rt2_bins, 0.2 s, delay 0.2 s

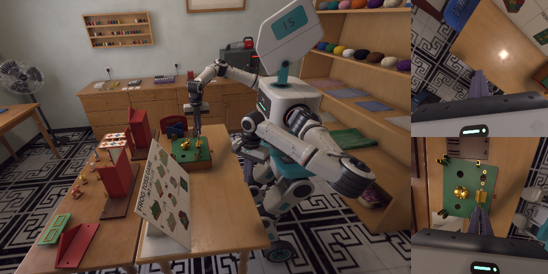R 483 -37 203, 0 -1 -100, -100 -7 0, 4. L 290 341 194, 0 0 -100, 76 -64 0, 0. Base. Camera 458 908 759, -1 -85 -53, -100 4 -5

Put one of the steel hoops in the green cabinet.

0 127 131 106 127 129 127 255 128 128 128 128 128 128 255 128 128 128
